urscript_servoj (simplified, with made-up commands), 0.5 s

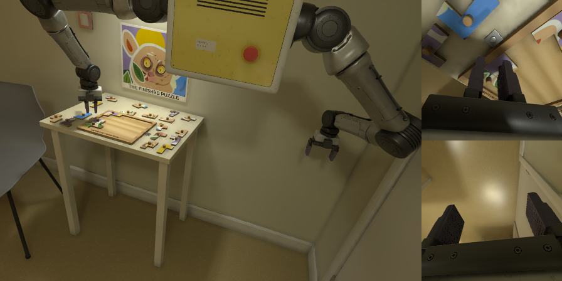R joints -11 54 -15 104 47 -77 21, 325 -442 807, 0 0 -100, 0 -100 0, 94. L joints -2 88 -55 95 80 -34 44, 234 605 821, 0 0 -100, 54 -84 0, 22. Torso joints 448. Base. Camera -719 -86 1340, 87 11 -49, 21 -97 14
right: servoj([-0.1961, 0.9354, -0.2542, 1.8228, 0.8241, -1.3390, 0.3619])
right: rq_move(0)
left: servoj([-0.0333, 1.5433, -0.9634, 1.6540, 1.3880, -0.5882, 0.7697])
left: rq_move(194)
set_torso([0.448])
set_base([0.000, 0.000, 0.0000])

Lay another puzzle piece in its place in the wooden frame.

left: servoj([0.0086, 1.4556, -0.9211, 1.3902, 1.6142, -0.6579, 0.3096])
set_base([0.000, 0.000, -0.0001])
